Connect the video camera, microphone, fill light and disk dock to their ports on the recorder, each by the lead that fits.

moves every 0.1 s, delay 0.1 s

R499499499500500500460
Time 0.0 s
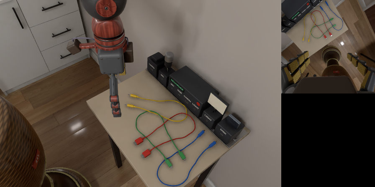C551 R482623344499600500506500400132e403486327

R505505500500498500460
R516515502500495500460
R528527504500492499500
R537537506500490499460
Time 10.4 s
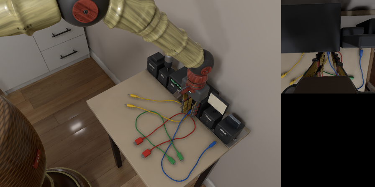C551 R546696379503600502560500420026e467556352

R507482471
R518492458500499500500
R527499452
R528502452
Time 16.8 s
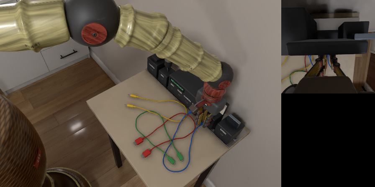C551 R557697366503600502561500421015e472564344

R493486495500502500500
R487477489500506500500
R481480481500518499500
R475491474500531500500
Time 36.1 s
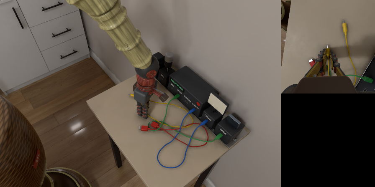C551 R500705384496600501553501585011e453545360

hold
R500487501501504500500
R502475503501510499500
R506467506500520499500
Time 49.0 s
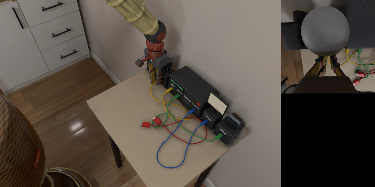C551 R514696422506600504560500420010e450550377

R509494507501500498500
R512493508502500497500
R514493510
R515493510
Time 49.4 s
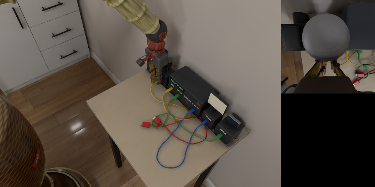C551 R515696423505600504560500420011e451552378

R510493507
R503495502502500497500
R497498498501500499500
R495499497
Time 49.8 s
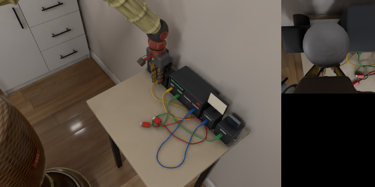C551 R516696423506600504560500420010e451551378

hold
hold
R496498497500500501513
R497498498
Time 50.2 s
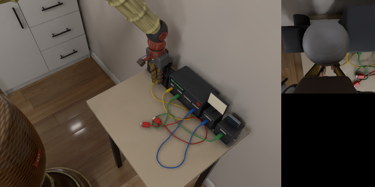C551 R516697423506600505560500420010e451551377

hold
hold
hold
R498496498500500500514
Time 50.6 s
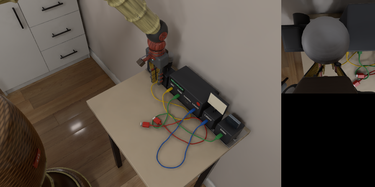C551 R515696423505600504560500420024e451551377

R495487494500499500500
R492477488500495500500
R495479478499483500500
R499489468499472500500
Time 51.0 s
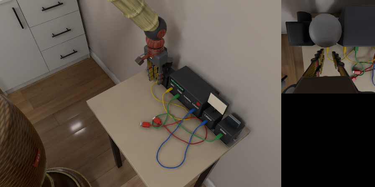C551 R513690418505600505569500428030e449543374

R501497463499466501500
R502499463499465501500
R502499463499464500500
R501498463499464500500
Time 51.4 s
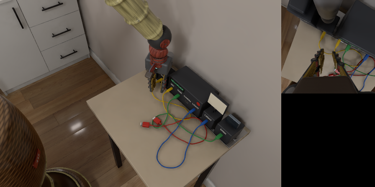C551 R515690402502600506596500472030e452540365

R500497463499465500500
R501498463498465500500
R502499463498464499500
R502501464499464499500
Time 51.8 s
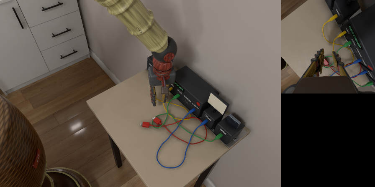C551 R516690386499600504597500526030e454538356

R501507464499466500500
R501513466499468500500
R500518477499478499500
R500518488499488499500
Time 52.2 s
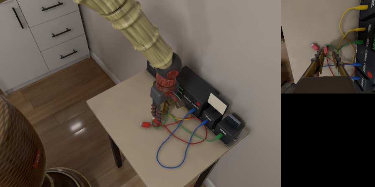C551 R517695373498600503576500565030e458541350

R499511496
hold
R499497499
hold
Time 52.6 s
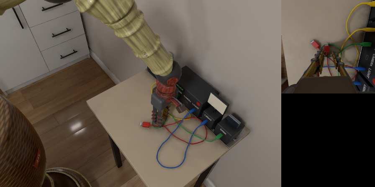C551 R517699372498600502573500568031e459544350

hold
hold
R497504499500498500500
R494510498500497500500
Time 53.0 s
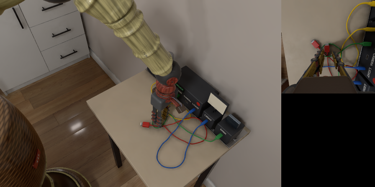C551 R516699372498600502573500569030e459544350

R495510498
R498506499
R499502499
R499500499
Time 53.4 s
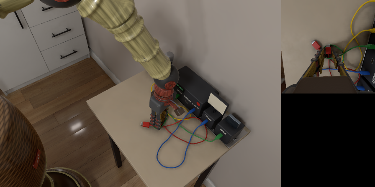C551 R515703371498600502572500570030e460547350

hold
hold
R499501498500500500490
R500502498500500500490
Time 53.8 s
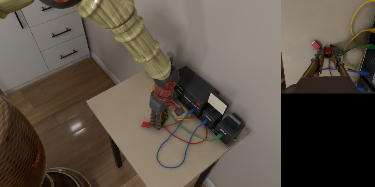C551 R515703371497600502572500570030e460547350

R500501498500500500490
hold
hold
R500500499501500499490
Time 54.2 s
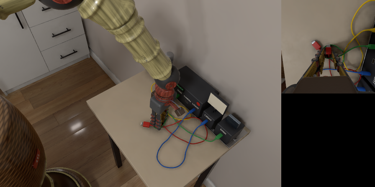C551 R515703371497600502572501570022e460547350

R499500499501500499490
R499500499500500499490
R499500499500500499490
hold
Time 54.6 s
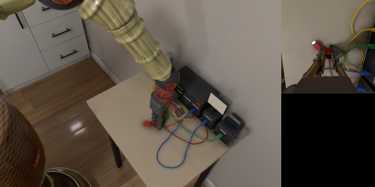C551 R515703371497600502572501570020e460547350

hold
hold
R501487500500504499500
R503475502500510500500
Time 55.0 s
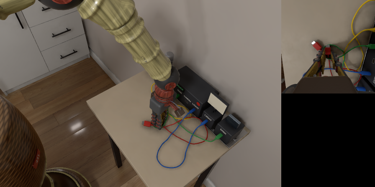C551 R516702371498600502573500568020e459546350

R506468505501521500500
R508469507501530500500
R510477508501533500500
R511486508501534501500
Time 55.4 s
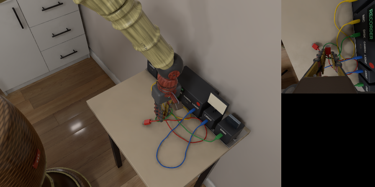C551 R520690374499600504594499534020e457539350

R511493507501534501500
R512496508500534500500
R510498508500535499500
R510498508501535499500
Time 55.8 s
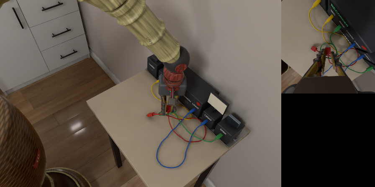C551 R525689378500600504598500482020e458541352

R510497508501534499500
R510499507501534500500
R510504507501534499500
R512508507501532499500
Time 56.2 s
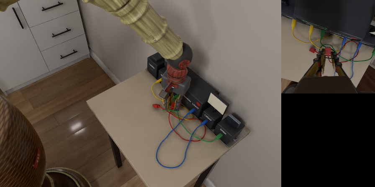C551 R529690382503600504577500436020e459544354

R513511509501522499500
R513514510501512500500
R510509508500505500500
R507502505
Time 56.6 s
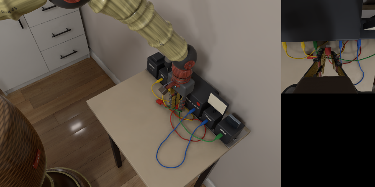C551 R535696386503600503560500420020e462552356

hold
hold
R499498499
hold
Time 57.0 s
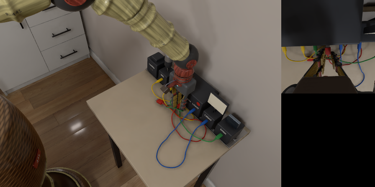C551 R536696387504600503560500420020e462552357

hold
R501498501500502500500
R503497503500503499500
R505497503501502499500
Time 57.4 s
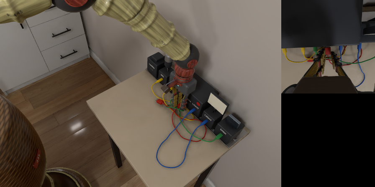C551 R537696388504600503558500419020e463553357

R505497503
R505497503
R506496504
R506496504501500498500
